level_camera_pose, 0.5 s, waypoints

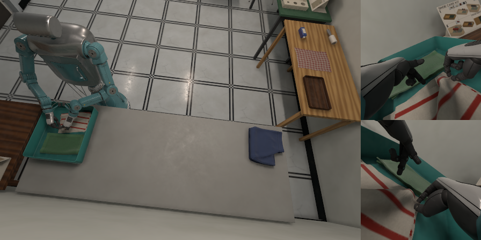R -919 1366 485, 18 95 -25, 3 -26 -96, 0, tips 16 39 123, 17 56 124, 6 45 63. L -822 1328 477, -42 91 -4, 15 12 98, 0, tips 52 -87 90, 16 -55 126, 6 -44 75. Base. Camera 2195, 6 92 38, 100 -6 0
R270841371518595475503474404000t500500500i500500500m500500500 L295832369458591496515512598000t500500500i500500500m500500500 B500500500

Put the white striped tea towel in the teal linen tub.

R270842372520598490505489401000t500505498i501494498 Lt479542490i496505498
